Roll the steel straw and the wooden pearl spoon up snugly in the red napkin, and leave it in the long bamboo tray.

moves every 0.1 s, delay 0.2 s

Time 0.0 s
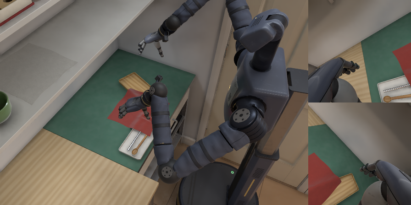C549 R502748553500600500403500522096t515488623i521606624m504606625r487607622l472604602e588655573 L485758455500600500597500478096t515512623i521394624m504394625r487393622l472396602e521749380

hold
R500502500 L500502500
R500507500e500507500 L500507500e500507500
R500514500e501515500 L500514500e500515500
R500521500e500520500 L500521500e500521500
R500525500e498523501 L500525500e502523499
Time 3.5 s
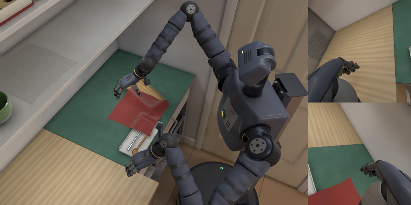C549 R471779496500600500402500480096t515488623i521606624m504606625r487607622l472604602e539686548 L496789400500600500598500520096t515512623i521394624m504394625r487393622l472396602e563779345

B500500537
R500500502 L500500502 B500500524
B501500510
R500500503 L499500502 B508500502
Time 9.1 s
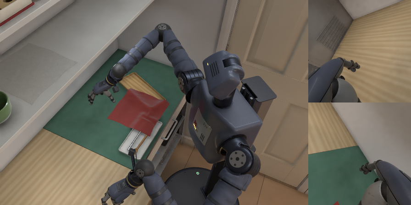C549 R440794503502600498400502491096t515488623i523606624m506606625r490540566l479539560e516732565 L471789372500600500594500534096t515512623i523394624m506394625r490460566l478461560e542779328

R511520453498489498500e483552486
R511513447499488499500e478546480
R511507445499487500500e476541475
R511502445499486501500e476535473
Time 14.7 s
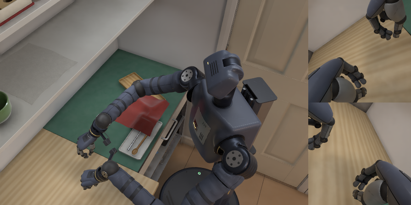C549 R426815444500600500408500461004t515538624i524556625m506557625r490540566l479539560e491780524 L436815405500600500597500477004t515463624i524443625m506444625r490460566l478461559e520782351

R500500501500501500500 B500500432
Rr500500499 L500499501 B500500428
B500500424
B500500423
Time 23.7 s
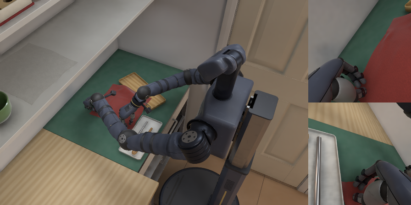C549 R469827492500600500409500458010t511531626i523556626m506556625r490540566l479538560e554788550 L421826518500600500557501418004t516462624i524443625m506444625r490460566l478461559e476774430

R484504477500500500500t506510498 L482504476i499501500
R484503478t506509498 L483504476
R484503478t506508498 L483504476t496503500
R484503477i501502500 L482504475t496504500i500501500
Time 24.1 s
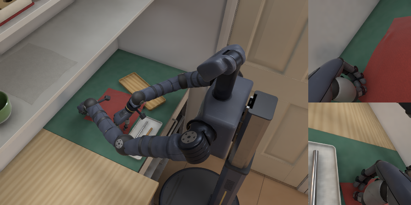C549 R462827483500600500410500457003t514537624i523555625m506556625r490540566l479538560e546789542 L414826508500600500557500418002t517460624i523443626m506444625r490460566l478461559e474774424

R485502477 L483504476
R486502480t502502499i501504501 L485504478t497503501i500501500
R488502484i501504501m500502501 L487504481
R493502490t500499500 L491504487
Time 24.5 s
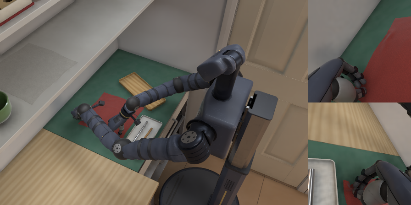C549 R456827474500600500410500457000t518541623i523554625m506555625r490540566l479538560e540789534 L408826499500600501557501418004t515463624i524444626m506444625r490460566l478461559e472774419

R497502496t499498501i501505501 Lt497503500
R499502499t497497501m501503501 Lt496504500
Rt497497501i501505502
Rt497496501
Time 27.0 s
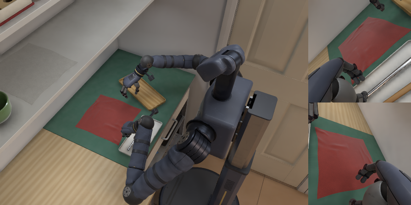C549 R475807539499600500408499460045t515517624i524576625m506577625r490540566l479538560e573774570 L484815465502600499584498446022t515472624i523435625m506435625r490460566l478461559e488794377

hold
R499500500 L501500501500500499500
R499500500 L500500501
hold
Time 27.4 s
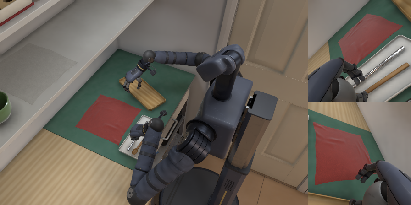C549 R477806544500600500408500461045t515517624i524576625m506577625r490540566l479538560e574773571 L489815462502600498586497448022t515472624i523435625m506435625r490460566l478461559e490795377

L500507500
L500515500
L500519499500499500500
L500519499
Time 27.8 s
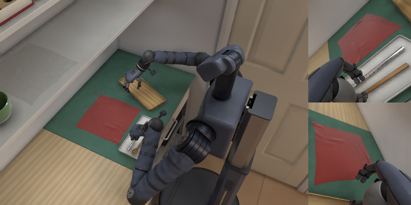C549 R477806544500600500408500461045t515517624i524576625m506577625r490540566l479538560e574773571 L489817463503600499586497448022t515472624i523435625m506435625r490460566l478461559e491796376

L500517500
L501514500
L501508500
hold
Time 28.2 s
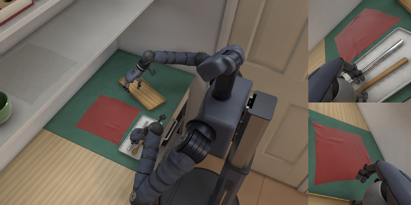C549 R477806544500600500408500461045t515517624i524576625m506577625r490540566l479538560e574773571 L489825462503600498586497449022t515472624i523435625m506435625r490460566l478461559e494797373

hold
Lt500498500i500501500m500502500
R500500500 Lt500496500i500504500m500504500
Lm500504500
Lt500496500i500504500m500504500
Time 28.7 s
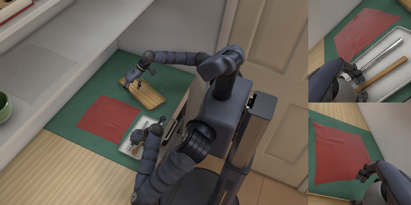C549 R477806544500600500408500461045t515517624i524576625m506577625r490540566l479538560e574773571 L489826463502600499586498449020t515471624i523436625m506436625r490460566l478461559e494797373

Lt500496500i500505500m500504500
Lt500496500m500504500
Lt500496500i500505500m500504500
Lt500501500i500505500m500499500
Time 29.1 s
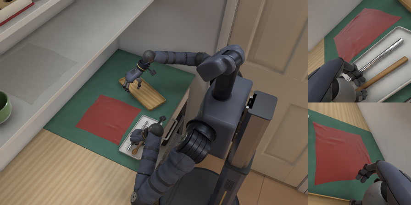C549 R477806544500600500408500461045t515517624i524576625m506577625r490540566l479538560e574773571 L489825463502600499586498449011t515466624i524439625m506441625r490460566l478461559e494797373

Li500506500m500499500
Lt500496499i500501499m500502499r500500499
Lt501490498i499502499m500505499r500500498l501499499
Lt501488497i499503498m500505498r500500497l501499497
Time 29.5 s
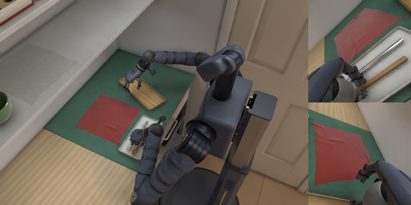C549 R477806544500600500408500461045t515517624i524576625m506577625r490540566l479538560e574773571 L489825463502600499586498449010t515467625i524443626m506441625r490460566l478461559e494797373

Lt501490497r500500497
Li499505498m499505498r500500497l501500497
Lr500500497
Lr500500497l500500498
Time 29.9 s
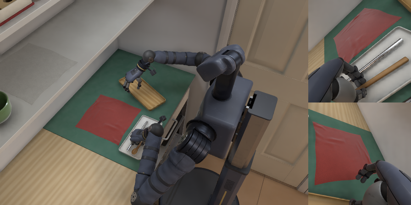C549 R477806544500600500408500461045t515517624i524576625m506577625r490540566l479538560e574773571 L489826463502600499586498449007t515464624i524442625m507442625r490460563l479460556e494797373

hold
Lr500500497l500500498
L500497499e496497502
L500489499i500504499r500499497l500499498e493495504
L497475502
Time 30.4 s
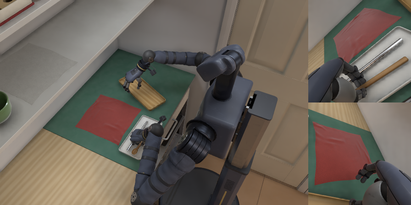C549 R477806544500600500408500461045t515517624i524576625m506577625r490540566l479538560e574773571 L489826463503600499586497449007t515464624i523442625m506443625r491460559l479460554e493797373

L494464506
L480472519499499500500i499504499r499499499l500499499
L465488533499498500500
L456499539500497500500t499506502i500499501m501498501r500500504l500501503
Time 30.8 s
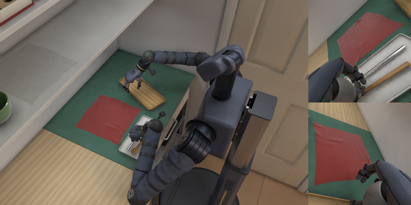C549 R477806544500600500408500461045t515517624i524576625m506577625r490540566l479538560e574773571 L487814464503600499586497449000t516457622i524446624m506447624r491459557l479459552e488795381

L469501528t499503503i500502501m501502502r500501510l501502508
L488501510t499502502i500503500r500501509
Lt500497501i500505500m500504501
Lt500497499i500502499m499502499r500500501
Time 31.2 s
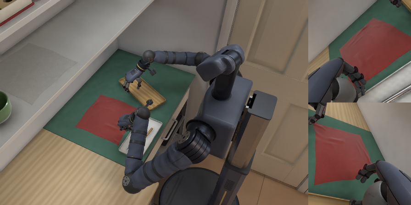C549 R477806544500600500408500461045t515517624i524576625m506577625r490540566l479538560e574773571 L472813478503600498588496452000t515461624i524446626m507447625r490460563l479461557e484793391

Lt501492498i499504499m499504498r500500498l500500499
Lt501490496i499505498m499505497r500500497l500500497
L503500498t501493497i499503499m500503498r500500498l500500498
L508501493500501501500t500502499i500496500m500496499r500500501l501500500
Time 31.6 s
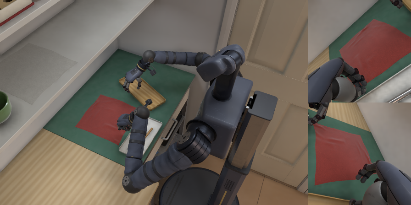C549 R477806544500600500408500461045t515517624i524576625m506577625r490540566l479538560e574773571 L472813477503600498588497452000t515458624i523449625m506449625r490460565l479461559e484794391

L515502487501501502500t500511500i502488500m500488500r500500502l500500502
L521503481502502502500t500514501i501486501m500486501r500500502
L525504477502502502500i500489500l500500502
L526504477502502503500i499495500
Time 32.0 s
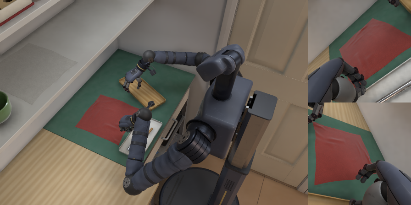C549 R477806544500600500408500461045t515517624i524576625m506577625r490540566l479538560e574773571 L477814473501600499587499451006t515463624i524443625m506442625r490460565l479461558e487795385

L523504480501502503500
L517503485
L511502491500501501500
hold
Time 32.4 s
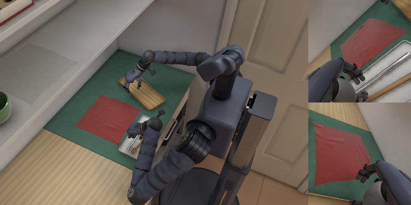C549 R477806544500600500408500461045t515517624i524576625m506577625r490540566l479538560e574773571 L487816464497600502585504448022t515472625i524435625m506435626r490460566l479461560e492796376

L501500499
hold
hold
L499508500e499498496
L499516501500501500500
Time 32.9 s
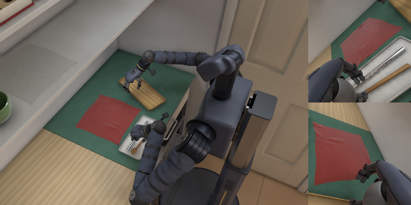C549 R477806544500600500408500461045t515517624i524576625m506577625r490540566l479538560e574773571 L489816463496600502585504447022t515472625i524435625m506435626r490460566l479461560e492797375

L499518501
L500517500500501500500
L500515500
L500512500
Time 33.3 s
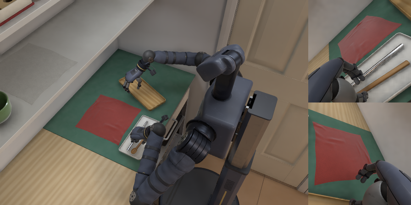C549 R477806544500600500408500461045t515517624i524576625m506577625r490540566l479538560e574773571 L489822463496600502584504447022t515472625i524435625m506435626r490460566l479461560e494797372

L500507500
hold
Lt501500500
L499504499500500500500
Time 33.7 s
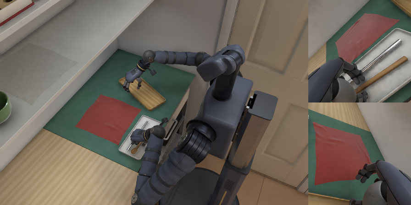C549 R477806544500600500408500461045t515517624i524576625m506577625r490540566l479538560e574773571 L489825463496600502584504446022t514471624i524435625m506435626r490460566l479461560e495797371

hold
Lt501496500i500503500m500505499
Lt500496500i500504500
Li500504500m500505500
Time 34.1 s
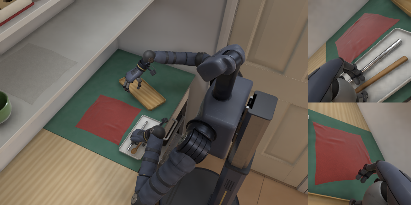C549 R477806544500600500408500461045t515517624i524576625m506577625r490540566l479538560e574773571 L489825463497600502584504446022t515471624i524435625m506435626r490460566l479461560e495797371

Lt500495500i500505500m500504500
Li500505500m500504500
Lt500495500i500505500m500505500
Lt500494500i500505500m500505500
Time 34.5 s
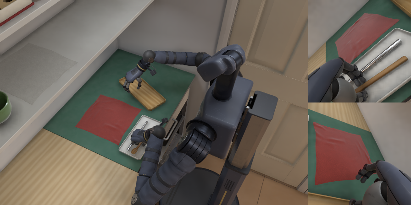C549 R477806544500600500408500461045t515517624i524576625m506577625r490540566l479538560e574773571 L489825463497600502584504446014t515470625i524440625m506441625r490460566l479461560e495797371

Lt500493499i500505500m500505500
Lt500496499i500505500m500505500
Lt501493498i499501499m500501499l500500499
Lt501488497i499502498m500502498r500500498l500500498
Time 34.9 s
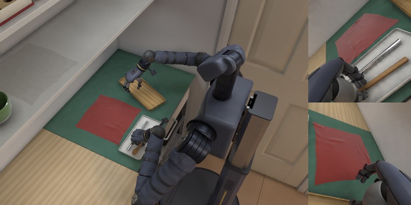C549 R477806544500600500408500461045t515517624i524576625m506577625r490540566l479538560e574773571 L489825463497600502584504446009t515469625i524446626m506446626r490460566l479461560e495797371

Lt501486496i499502498r500500497l501500497
Li499503499m500503499r500500497
Lt501488497i499504499m499504498r500500497l501500497
Lr500500497
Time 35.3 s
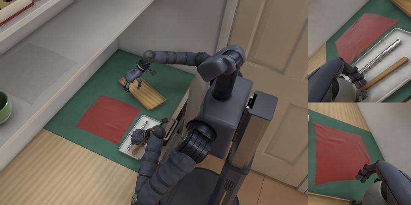C549 R477806544500600500408500461045t515517624i524576625m506577625r490540566l479538560e574773571 L489825463497600502584504446007t515468625i524445625m506446625r490460564l479461558e495797371

Li499505498r500500497l500500498
Lr500500497l500500498
hold
L499501500r500499497l500499498
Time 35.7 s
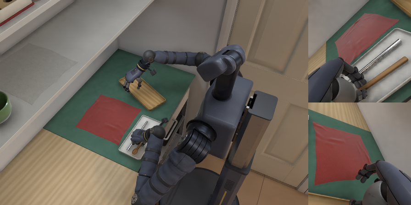C549 R477806544500600500408500461045t515517624i524576625m506577625r490540566l479538560e574773571 L489825463497600502584504446007t515467625i524445625m506446625r490460559l479461554e495797371

L499498500
L499494500
L500490500r499499499l500499499
L500488500
L500489500
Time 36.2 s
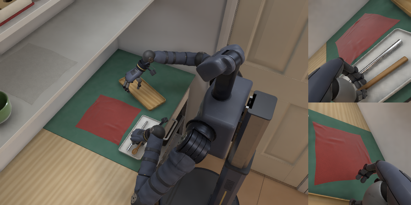C549 R477806544500600500408500461045t515517624i524576625m506577625r490540566l479538560e574773571 L489824463496600502584504446007t515467625i524445625m506446625r490459557l479460552e494797372

L500493500t501490497r500498499l500499499
hold
hold
hold
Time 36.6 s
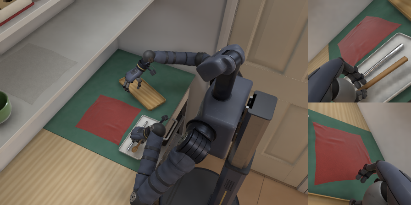C549 R477806544500600500408500461045t515517624i524576625m506577625r490540566l479538560e574773571 L489820463496600502584504446007t515467625i524445625m506446625r490458556l478458551e493796373

L495496505
L488491511
L479490519e487495519
L472492525500499500500e485494524
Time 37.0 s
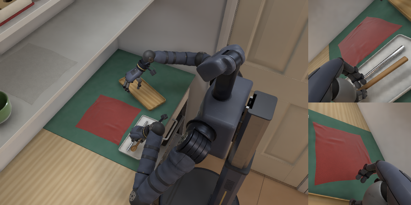C549 R477806544500600500408500461045t515517624i524576625m506577625r490540566l479538560e574773571 L486818465496600502584504446007t515467625i524445625m506446625r490457556l478458551e492796375

L467495530500498500500
L464498533500498500500
L463499533500498500500
L463500533501498500500
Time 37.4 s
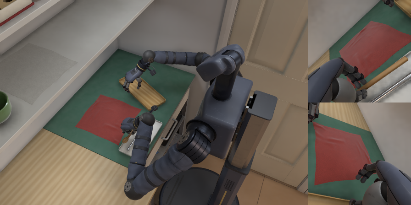C549 R477806544500600500408500461045t515517624i524576625m506577625r490540566l479538560e574773571 L472816478497600502585504448007t515467625i524445625m506446625r490457556l478458551e486794388

L463500533501498501500e490491529
L463500533501498501500e490489530
L464502533501498501500
L467505530
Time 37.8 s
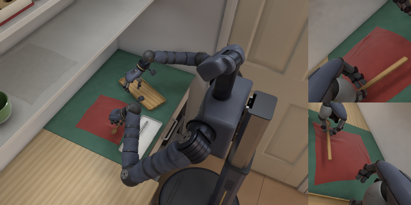C549 R477806544500600500408500461045t515517624i524576625m506577625r490540566l479538560e574772571 L455816492497600502587504451007t515467625i524445625m506446625r490457556l478458551e481790401

L478514520500499501500
L490522509
L497522502
L499515499
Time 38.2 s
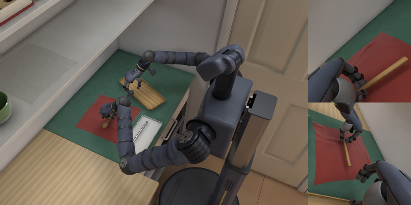C549 R477806544500600500408500461045t515517624i524576625m506577625r490540566l479538560e574773571 L445822501497600501588504452007t515467625i524445625m506446625r490457556l478458551e481789410

L500508499501500500500
hold
Lt500490497m500505497
L501500500
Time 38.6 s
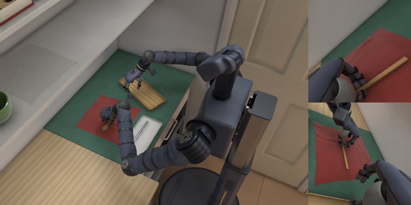C549 R477806544500600500408500461045t515517624i524576625m506577625r490540566l479538560e574773571 L445826501496600502588504452007t515467625i524445625m506446625r490457556l478458551e482791409

hold
hold
Lt500495499i500502499m500503499
Lt501500500i500499500m500501500
Lt500502500i500498500m500498500
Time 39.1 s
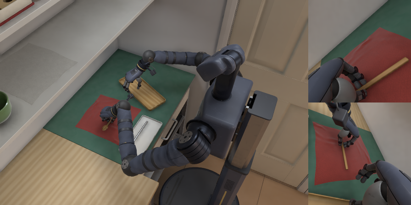C549 R477806544500600500408500461045t515517624i524576625m506577625r490540566l479538560e574773571 L445826501496600502588504452007t514467625i524445625m506446625r490457556l478458551e482791409

Lt500503500i500497500m500497500
Lt500503500i500496500m500496500
Lt500505500i500492500m500492500r500501502l500501501
Lt500502499m500492500r500500504l501502505
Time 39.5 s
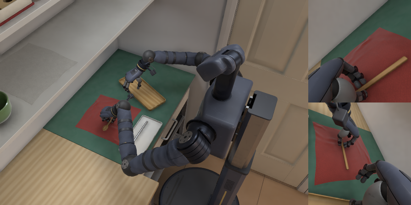C549 R477806544500600500408500461045t515517624i524576625m506577625r490540566l479538560e574773571 L445826501496600502588504452012t514470625i524443625m506443625r490457556l478458551e482791409

Lr500501504l500501503
Lr500502506l501502505
Lt501499500i500499500r500502505l500501504
Lr500500503l501501504
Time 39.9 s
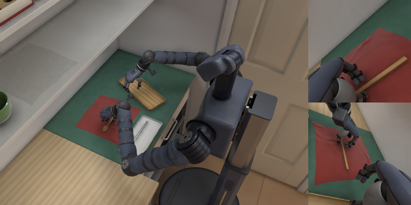C549 R477806544500600500408500461045t515517624i524576625m506577625r490540566l479538560e574773571 L445826501496600502588504452023t514473624i524435625m506435625r490458560l478459554e482791409

Lr500500502
L500495500r500500502
L500487500l500500501
L504478497
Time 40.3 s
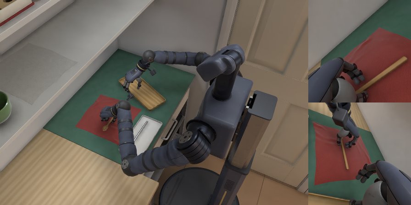C549 R477806544500600500408500461045t515517624i524576625m506577625r490540566l479538560e574773571 L445826501496600502588504452022t515472624i524435625m506435625r490459565l479461559e482791409

L512473492e493494495
L525477484500499499500e497498488
L539489475499499499500e504507481
L548498469e509513476
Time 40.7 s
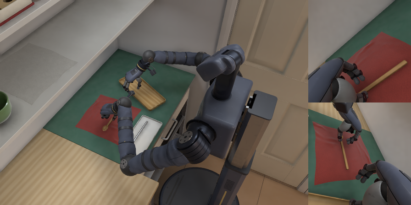C549 R477806544500600500408500461045t515517624i524576625m506577625r490540566l479538560e574773571 L449816499496600502588505453022t515472624i524435625m506435625r490459566l478461560e480789407

L550502468499500498500e512514476
L549502469e513513479
L547501470e512511483
L539501475498500499500
